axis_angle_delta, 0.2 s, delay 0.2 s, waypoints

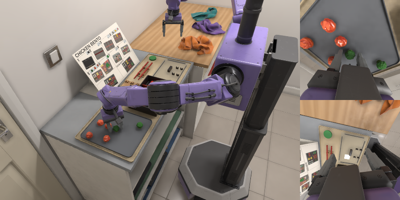R 464 -259 217, 0 0 -100, -93 -37 0, 94. L 502 399 35, 0 0 -100, -72 -70 0, 46. Base. Camera 34 916 850, 34 -64 -69, -90 -43 -4

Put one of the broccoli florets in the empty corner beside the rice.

right position: 0.0 0.0 0.0
left position: 0.0 0.0 -0.1; rotation: -0.56 -0.59 -0.59 0.7; gripper: 2.7
base: 0.0 0.0 0.0
